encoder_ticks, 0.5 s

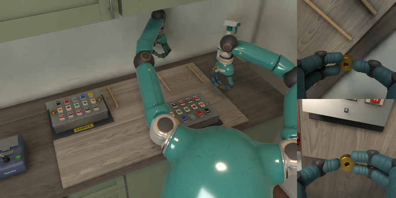R joints 137 35 -67 84 -70 105 -149, 448 50 1046, 0 0 -100, 60 80 0, 16, tips 0 -18 129, 12 14 130, -12 16 131. L joints 136 65 -97 39 -72 104 81, 633 405 1045, 1 0 -100, 20 98 0, 15, tips 0 18 129, 12 -13 129, -12 -17 131. Torso joints 367. Base. Camera -616 48 1880, 71 24 -66, 30 -95 -3
3602,2444,1288,3006,1250,3238,349,16,0,-18,129,12,14,130,-12,16,131,3596,2786,948,2492,1230,3232,2974,15,0,18,129,12,-13,129,-12,-17,131,367,0,0,2048

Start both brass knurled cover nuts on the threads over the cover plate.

3602,2443,1288,3006,1250,3238,350,1,0,-14,127,12,10,128,-12,9,128,3596,2786,948,2491,1230,3232,2974,0,0,13,126,12,-11,128,-12,-10,128,368,0,-1,2154
